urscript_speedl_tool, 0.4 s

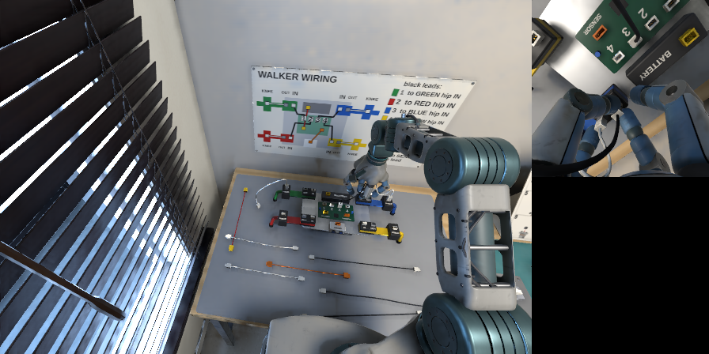R 335 691 546, 0 100 0, 14 0 99, 2, tips 0 -13 157, 29 0 159, 0 8 157, -48 0 160. Base. Camera 806, 0 75 66, 100 0 0

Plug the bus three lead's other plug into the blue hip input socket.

speedl(in_tool([-0.002, 0.000, 0.008, 0.00, 0.00, 0.00]), a=5)
rq_move(255)
set_thumb([0.000, 0.000, 0.000])
set_index([0.000, 0.000, 0.000])
set_middle([0.000, 0.000, 0.000])
set_ring([0.000, 0.000, 0.000])
set_base([0.000, 0.000, 0.000])
